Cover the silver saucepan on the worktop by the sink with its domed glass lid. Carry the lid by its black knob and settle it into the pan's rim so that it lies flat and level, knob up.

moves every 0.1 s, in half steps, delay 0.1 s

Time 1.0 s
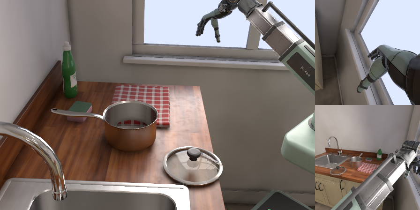C529 R562620629500600500430500572096t515488623i521606624m504606625r487607622e600582598

hold
R499500493t500503501i500497501m500496500r500496500
R497500480500498500500t500507501i500493501m500493500r500493500
R493500452500496500500t500510501i500490501m500490500r500490500
R489502425500492500500t500511500i500489500m500489500r500490500
R483502398500488500500t500508500m500495500r500494500
R481502380500486500500t500513501i500494501m500496500r500494500
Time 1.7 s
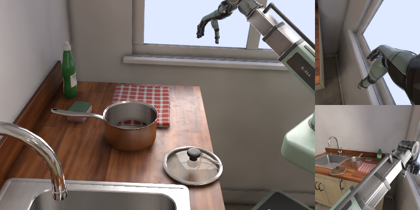C529 R561620623500600500429500570083t515498624i521595626m504596625r488597622e600583593

R479502371500484500500t500502500i500499500r500499500
R480504365498484501500t500501500i500498500m500496500r500496500
R478504364497482500500t500511500i500493500m500496500r500498500
R478504364497482500500t500499500i500500499m500499500r500499500
R478504364497482500500t500504500i500498500m500498500r500499500
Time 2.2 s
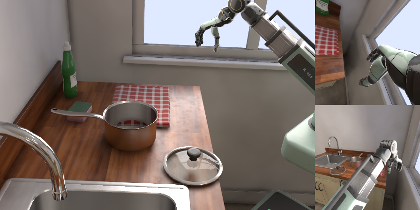C529 R557621597500600501422499562069t515506625i521589626m504591625r488591622e599584573

R478504364498480501500t500493500i500503500m500499500
R480504365498480501500m500499500
R478502367498480501500
R478502367497480500500
R477502365499478498500
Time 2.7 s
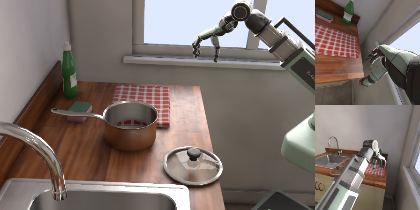C529 R552622569500600501414500551069t515505625i521589626m504589625r488590622e598586552

R478504364497478500500
R478504364498478501500
R480504365498480501500
R480502365498478501500
R480502365497478500500
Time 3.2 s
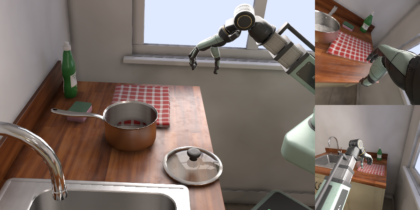C529 R547623540500600501407500538070t515504625i521589626m504589625r488590622e595586533

R478502367497478500500
R477504365497480500500
R477504365497480500500
R478502364500480500500
R480502365500480500500
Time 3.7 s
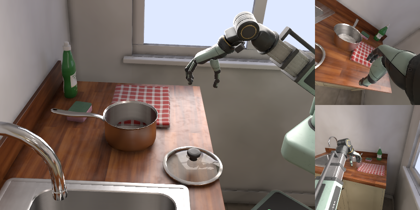C529 R543624512500600500403500524070t515504625i521589626m504589625r488590622e591587514

R478504367498480501500
R478506367497480500500
R478510367497482500500
R478516367497482500500
R479524371498484501500
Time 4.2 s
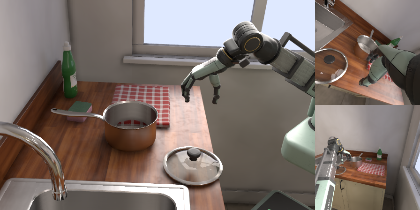C529 R538625484500600501401500510070t515504625i521589626m504589625r488590622e586587493

R481534377498484501500
R483544396498486501500
R488554418497488500500
R492552448497490500500
R496544473
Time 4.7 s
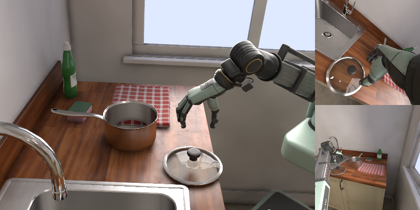C529 R534633459500600501400500499070t515504625i521589626m504589625r488590622e581592475

R498530488
hold
hold
hold
hold
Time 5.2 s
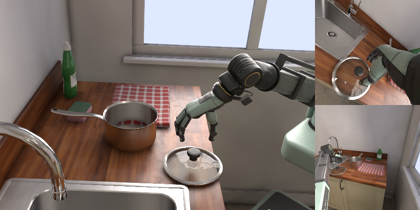C529 R534639455500600500400500497070t515504625i521589626m504589625r488590622e581598473

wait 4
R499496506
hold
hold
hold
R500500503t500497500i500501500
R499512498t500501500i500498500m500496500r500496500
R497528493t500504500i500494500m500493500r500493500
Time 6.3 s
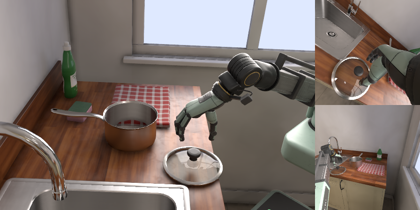C529 R533639455500600500400500497071t515503625i521589626m504589625r488590622e581598473

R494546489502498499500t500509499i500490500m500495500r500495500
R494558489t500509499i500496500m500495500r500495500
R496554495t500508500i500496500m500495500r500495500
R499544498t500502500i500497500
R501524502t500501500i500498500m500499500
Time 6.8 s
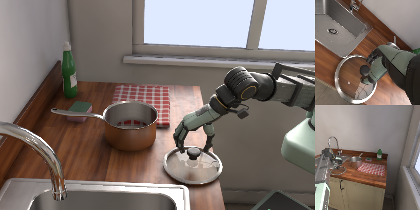C529 R532649453500600501400500496052t515514624i521581626m504580625r488581622e580605471

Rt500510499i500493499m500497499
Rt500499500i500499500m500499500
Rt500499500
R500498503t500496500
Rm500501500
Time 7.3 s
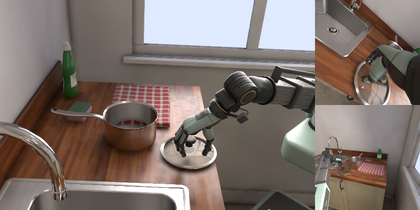C529 R533652453500600501400500496048t515515624i521578626m504578625r488579622e580608471

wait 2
R500482503t500497500i500504500m500503500r500503500
R499468506
R497450525
R494448551
R492460580498500501500
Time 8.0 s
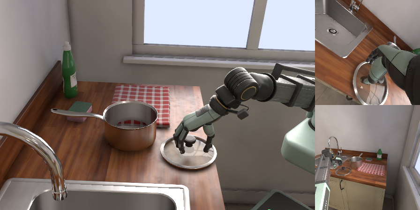C529 R532648454500600500400500496054t515512624i521582626m504582625r488582622e580604472

R489484596
R491518582
R494542553
R498548527
R502540512
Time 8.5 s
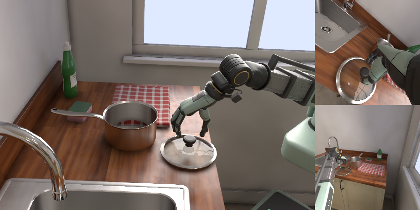C529 R531646469500600500400500496055t515512624i521582626m504582625r488582622e579604485

R501524504
hold
hold
hold
hold
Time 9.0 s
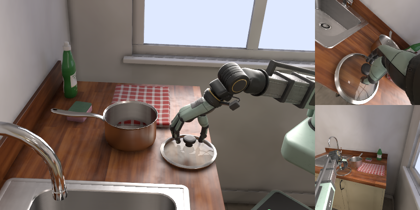C529 R531652470500600500400500496055t515512624i521582626m504582625r488582622e580608486

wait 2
R501498504500502500500t500504500i500497500m500497500r500497500
R501500504t500508500i500494500m500493500r500493500
Rt500511500i500490500m500490500r500490500
Rt500511500i500489500m500489500r500489500
R501498502t500510500i500489500m500489500r500489500
Rt500500499i500499500m500501500r500496500
Rt501510498i500495498m500500499
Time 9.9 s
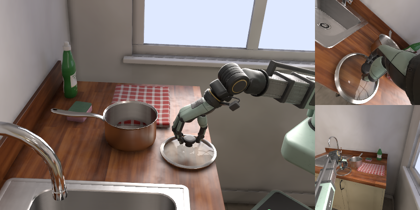C529 R531652470500600500400500497034t515522625i521572626m504571626r488569622e580609486

Rt502520495i499490497m500498498
Rt502524493i499487496m500495497
R500494503t502524493i499484496m500492498
R500482503i500483496m500491498r500496500
R500462503
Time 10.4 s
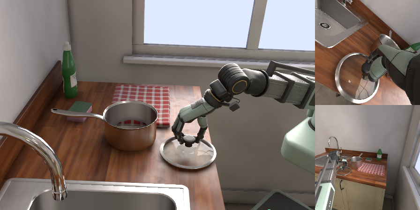C529 R531652470500600500400500497032t515525624i521572625m504571625r488569622e580609485

R500432503
R498402504
R492378506
R483366511
R459372520
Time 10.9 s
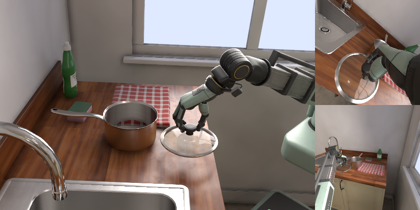C529 R530639470500600500400500497032t515524624i522571626m503571625r488565622e579597485

R433386531
R403416542
R383446550
R372470554
R368486556
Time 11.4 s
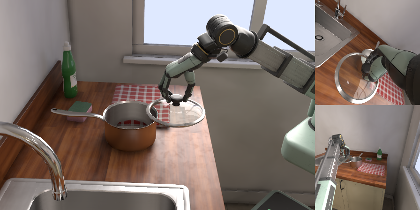C529 R516618476500600500400500497032t515524624i522571626m503570625r488565622e564579489

R370496555
R376504553
R395520545
R419532536
R450540524
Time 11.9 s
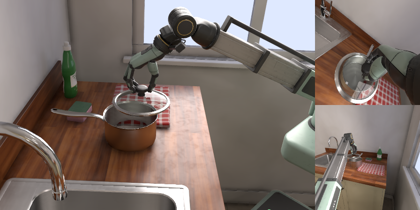C529 R490618486500600500400500497032t515524624i522571626m503570625r488565622e539577497

R474534513
R492522506
hold
hold
hold
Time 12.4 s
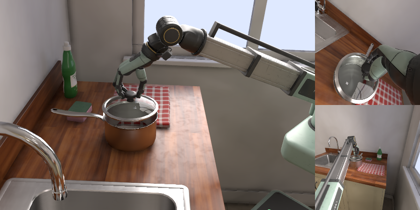C529 R484625489500600500400500497032t515524624i522571626m503570625r488565622e534583500

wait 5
R501496502
hold
hold
R503498500
R503502500
R502506499
R502510499501500502500
R502510499
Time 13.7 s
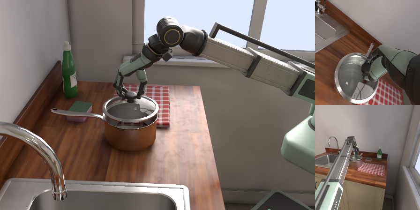C529 R484625489500600500400500497032t515524624i522571626m503570625r488565622e534584499

R503510500
R501510502
R501510502
R501510502
R501510502
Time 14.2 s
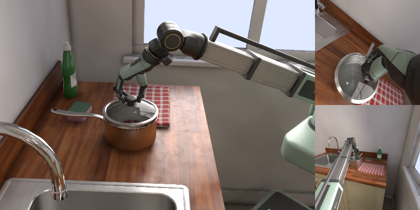C529 R484628488499600501400499497032t515524624i522571626m503570625r488565622e534586499

R502510503t503523493i498483495m501492497
R501510504
R501510504
R500510503
R501496502
